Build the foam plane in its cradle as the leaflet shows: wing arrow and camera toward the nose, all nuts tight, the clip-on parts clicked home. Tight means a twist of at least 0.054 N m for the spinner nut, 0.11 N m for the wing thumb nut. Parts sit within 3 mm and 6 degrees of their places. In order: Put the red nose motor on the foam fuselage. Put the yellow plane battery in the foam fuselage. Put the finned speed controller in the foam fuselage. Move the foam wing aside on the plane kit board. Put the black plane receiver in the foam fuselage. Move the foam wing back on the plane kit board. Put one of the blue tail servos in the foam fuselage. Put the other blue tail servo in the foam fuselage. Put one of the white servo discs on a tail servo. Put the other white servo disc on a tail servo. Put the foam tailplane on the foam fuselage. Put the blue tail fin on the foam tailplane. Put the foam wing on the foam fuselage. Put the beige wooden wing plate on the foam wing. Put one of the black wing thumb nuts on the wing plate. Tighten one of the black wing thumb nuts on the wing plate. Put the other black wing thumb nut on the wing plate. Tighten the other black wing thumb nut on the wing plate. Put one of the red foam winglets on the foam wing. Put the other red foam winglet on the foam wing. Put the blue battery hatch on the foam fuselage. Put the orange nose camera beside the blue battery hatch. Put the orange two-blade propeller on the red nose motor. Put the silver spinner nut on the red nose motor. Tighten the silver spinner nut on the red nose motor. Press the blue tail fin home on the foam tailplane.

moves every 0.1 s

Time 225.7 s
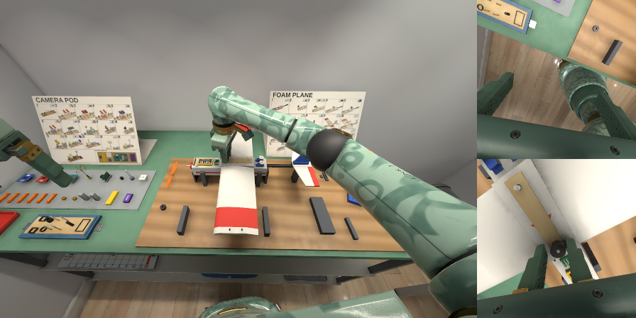C546 R487608353501600500469500405027e546560313 L402562292501600500599499514110e362524233 E492546

hold
hold
hold
R500500500501503500494
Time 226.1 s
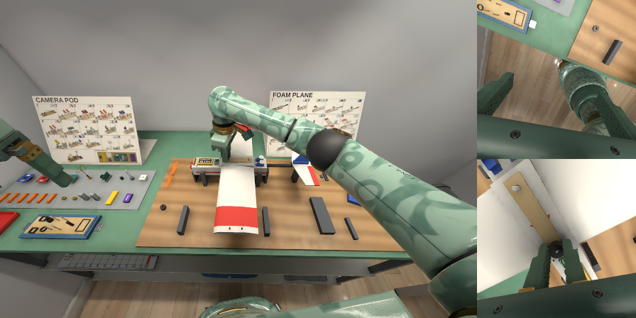C546 R487608353501600500470500405018e546559313 L402562292501600500599499514110e362524234 E492546

R500500500501513500500
R500500500500527500500
R500499500500542500500
R500499500500552500500e503490502
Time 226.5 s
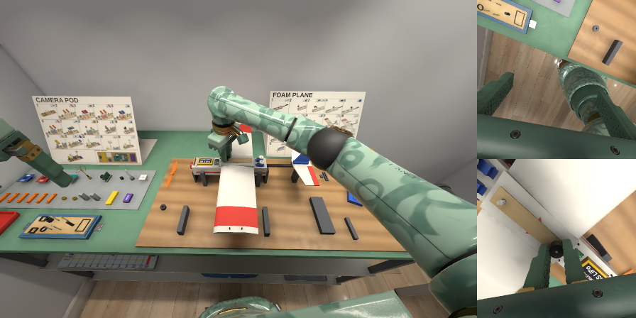C546 R487609353501600500438501422018e546558313 L402562292501600500599499514110e362524234 E492546

R500500500500556500500
R501500500500557500500
R501500500501558500500
R501500500501558500500
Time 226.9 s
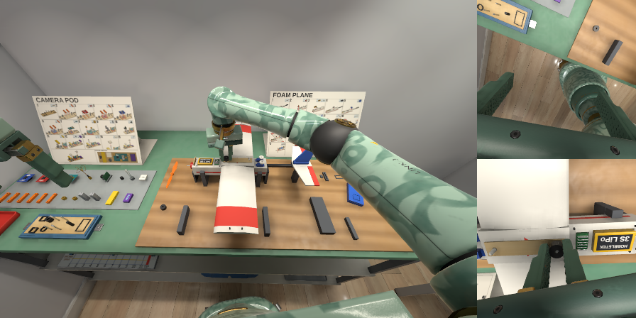C546 R487609353501600500400501494018e547554314 L402563292501600500599499514110e362524234 E492546

R501500500500558501500
R501500500500558501500
R501500500500558500500
R502500500500558500500e501487502
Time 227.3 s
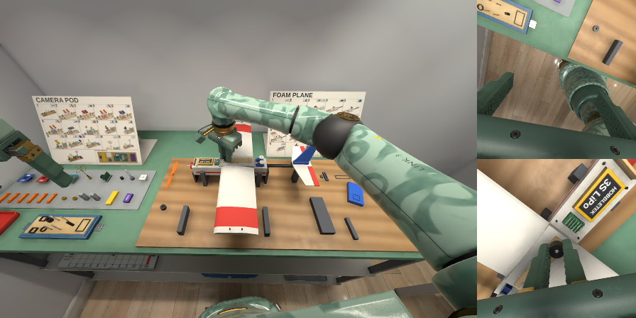C546 R487609353501600500422501563018e548551315 L402563292501600500599499514110e362524234 E492546

R502500500500557500500
R502500500500557500500
R502500500500558500500
R502500500500558500500
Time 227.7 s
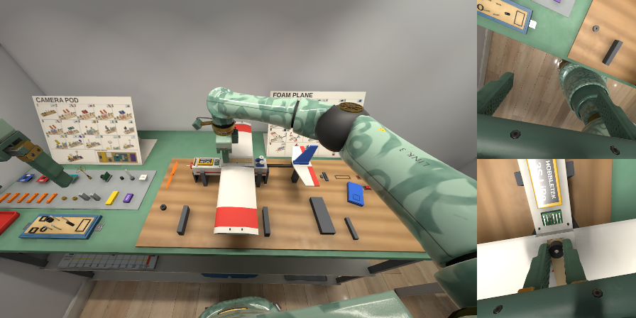C546 R487609353501600501506499600018e548546315 L402563292501600500599499514110e362524234 E492546

R502500499499558500500
R502500499499558500500
R502500499500558500500e499487500
R502500499500557500500
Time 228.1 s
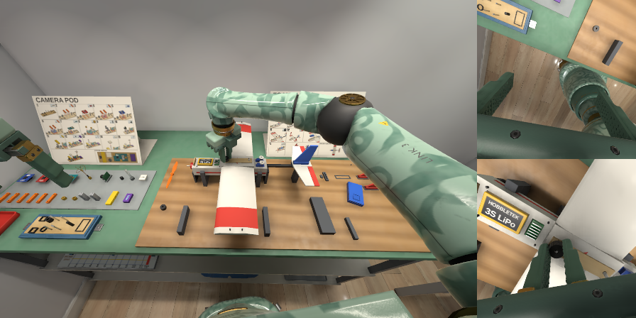C546 R487609353501600501579499561018e547542316 L402563292501600500599499514110e362524233 E492546

R502500499500557500500
R502500499499557500500
R501500499499558500500
R501500499500555500500e496488499
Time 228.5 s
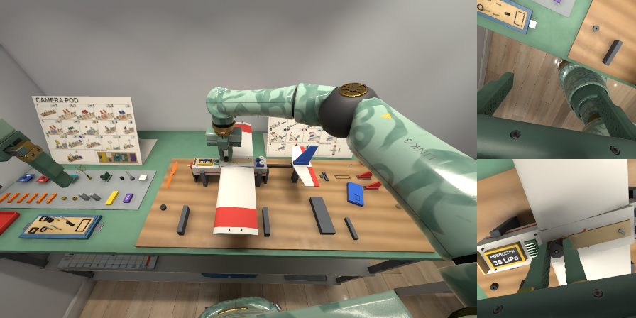C546 R487609353501600500598499483019e546538315 L402563292501600500599499514110e362524234 E492546

R501500499500545500500
R501500499500532500500
R501500499500518500492
hold
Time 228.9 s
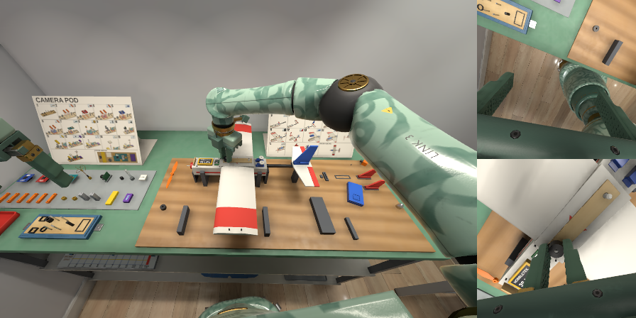C546 R487609353501600500578499438019e545534315 L402563292501600500599499514110e362524233 E492546

R501500499500501500504
hold
hold
hold
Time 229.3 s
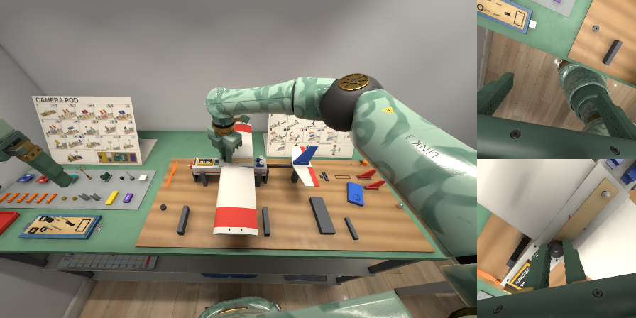C546 R487609353501600500577500436018e545534315 L402563292501600500599499514110e362524234 E492546

R501500499500506500500
R501500499500514500500
R501500499500518500500
R501500499500518500500
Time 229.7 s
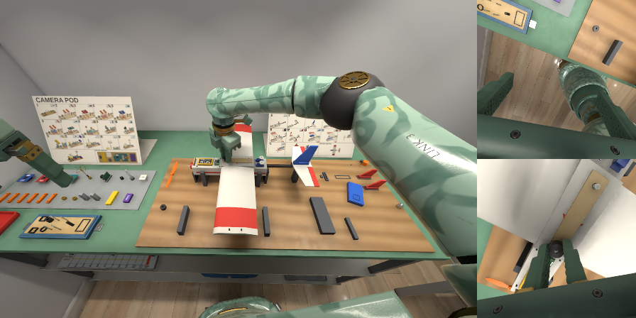C546 R487609353501600500566500425019e545533315 L402563292501600500599499514110e362524233 E492546

R501500499500512499500
hold
hold
R501500499500508500500
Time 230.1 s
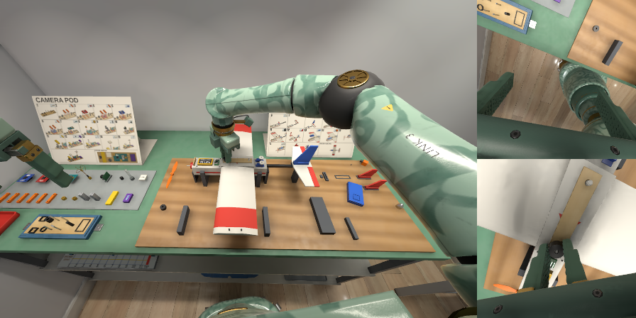C546 R487609353501600501557500418019e544533315 L402563292501600500599499514110e362524233 E492546

R501500499500516500500
R501500499500519500500e497494499
R501500499500518500500
R500500499500511500500
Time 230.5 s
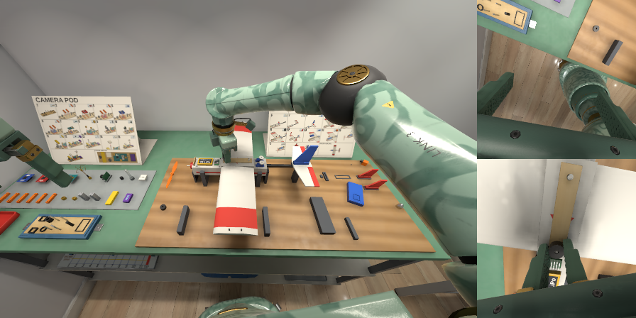C546 R487609353501600501534500406019e543531314 L402562292501600500599499514110e362524233 E492546

R500500499500504500500
hold
hold
R500500499500500500513
hold
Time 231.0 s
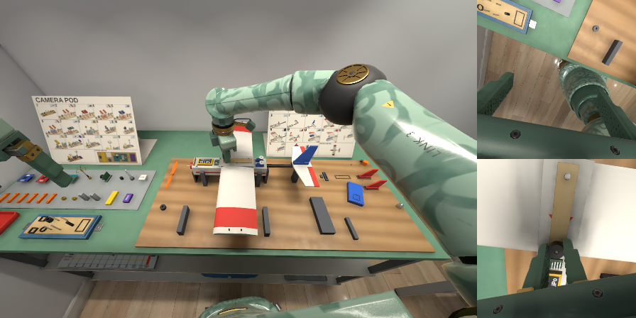C546 R487609353501600501533500406031e543530314 L402562292501600500599499514110e362524233 E492546

hold
hold
R501498500
R501496500
R500492500500499500500
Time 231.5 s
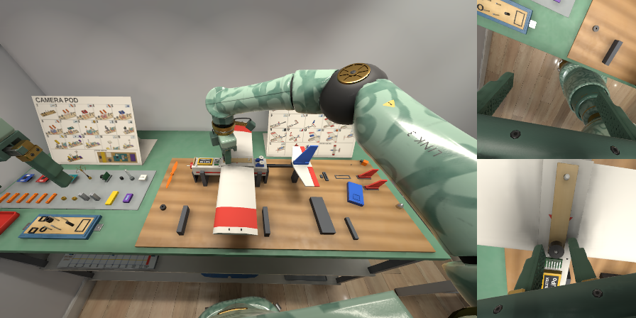C546 R487608353501600501533500406032e543530314 L402562292501600500599499514110e362524233 E492546

R500489500500496500500
R501488501500491500500
R503489501500483500500
R504491503500474500500
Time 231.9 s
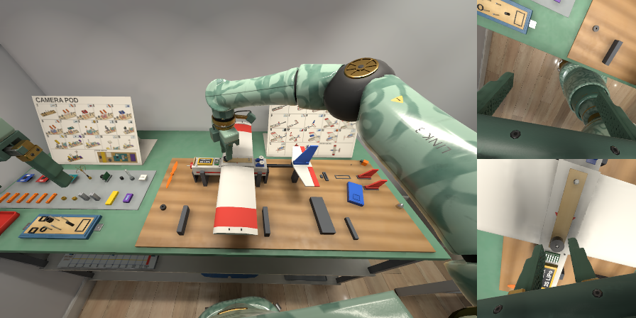C546 R488603354501600501550500414032e545529314 L402562292501600500599499514110e362524233 E492546

R504495504499467500500
R504498504499462500500
R505499505500460500500
R505499505500459500500e503506501
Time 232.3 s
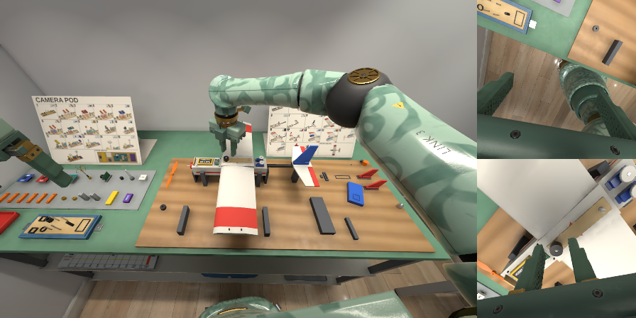C546 R490602356501600500589499454032e547532315 L402562292501600500599499514110e362524233 E492546

R505498505500459500500
R504499504500459500500
R505499504501459500500
R505499504501462500500
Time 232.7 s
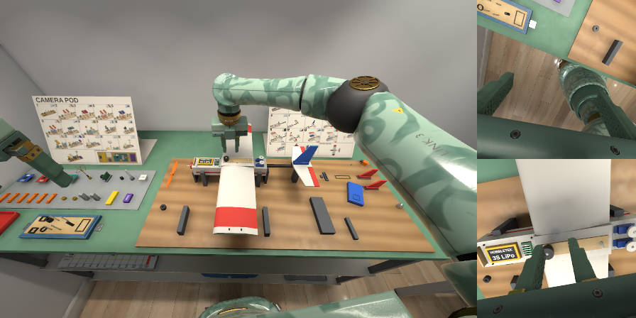C546 R491602358501600501599499512032e549536316 L402563292501600500599499514110e362524233 E492546

R504499504500466500500
R503499503500473499500
R502499502500482500500
R501499501500490500500
